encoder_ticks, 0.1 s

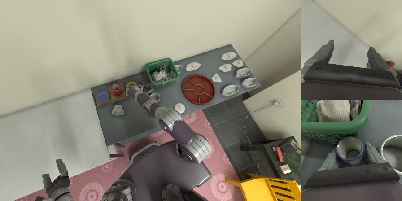R joints -9 93 23 18 121 -67 129, 579 -289 39, 7 -79 -61, -100 -8 -1, 70. L joints 73 0 80 92 -68 -71 -151, 342 448 272, 95 13 -28, 22 -92 33, 94. Torso joints 840. Base. Camera 154 20 1092, 28 -22 -93, -53 -85 4
1951,3103,2305,2253,3424,1280,3518,70,2884,2048,2953,3089,1271,1245,326,94,840,0,0,2048

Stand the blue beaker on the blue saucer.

1951,3102,2306,2254,3423,1279,3517,32,2884,2048,2953,3089,1271,1245,326,94,840,0,0,2048
